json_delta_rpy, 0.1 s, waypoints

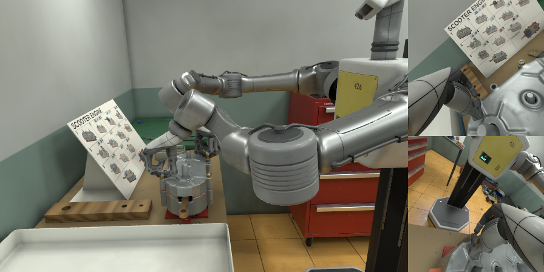R 555 -72 894, 0 1 -100, -92 39 0, 1, tips 18 38 122, 19 64 124, 6 47 80, -11 44 71. L 684 74 894, 0 0 -100, -99 13 0, 0, tips 18 -39 123, 19 -65 124, 7 -47 80, -10 -43 71. Base. Camera 546 822 1243, 2 -96 -30, -100 -1 -4

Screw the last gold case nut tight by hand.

{"right": {"position": {"x": 0.0, "y": 0.0, "z": 0.3}, "rotation": {"roll": -0.8, "pitch": 0.3, "yaw": -6.9}, "grip": 0.00, "thumb": {"thumb_x": 0.0, "thumb_y": 2.3, "thumb_z": 0.2}, "index": {"index_x": 0.4, "index_y": -3.1, "index_z": -0.8}, "middle": {"middle_x": -0.1, "middle_y": 0.2, "middle_z": 0.3}, "ring": {"ring_x": 0.0, "ring_y": 0.2, "ring_z": 0.0}}, "left": {"position": {"x": -0.3, "y": 1.7, "z": -0.4}, "rotation": {"roll": 0.1, "pitch": 0.0, "yaw": -34.3}, "thumb": {"thumb_x": 1.0, "thumb_y": -8.0, "thumb_z": -3.0}, "index": {"index_x": 2.1, "index_y": 8.7, "index_z": -3.3}, "middle": {"middle_x": 0.0, "middle_y": 0.0, "middle_z": -5.2}, "ring": {"ring_x": 0.0, "ring_y": -0.3, "ring_z": -4.1}}, "base": {"forward": 0.3, "left": 0.0, "turn_left": 0.0}}
